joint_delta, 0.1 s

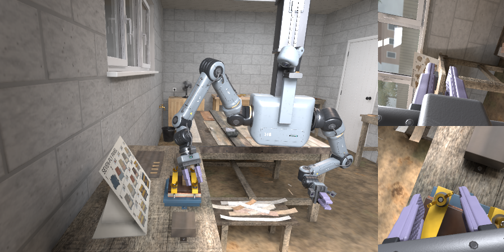R joints 147 21 133 122 44 14 -75, 401 -438 115, 40 33 -86, 64 -77 0, 52. L joints -29 35 -54 127 61 8 -87, 327 171 19, 100 0 -1, -1 -1 -100, 20. Torso joints 318. Base. Camera 1318 -353 597, -96 -12 -24, -13 99 3

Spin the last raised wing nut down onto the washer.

R457325558476385578641500 L500501500501500499500500 B500500500
